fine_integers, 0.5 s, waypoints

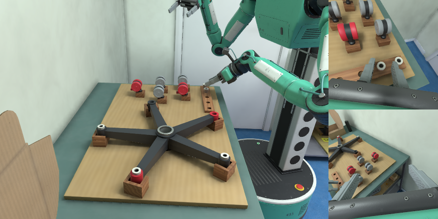R 487 -301 342, 75 49 -46, 57 -82 6, 110. L 422 23 83, 58 -54 -61, -68 -74 0, 36. Base. Camera 883 1048 537, -20 -85 -48, -97 23 1
48729,-30107,34236,-23484,-7848,-14654,11000,42203,2302,8256,23904,-9316,11684,3648,0,0,0

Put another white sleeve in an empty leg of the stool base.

48718,-30054,34266,-23479,-7854,-14667,11000,43281,1640,5656,23965,-9248,11664,3648,9,-6,-4
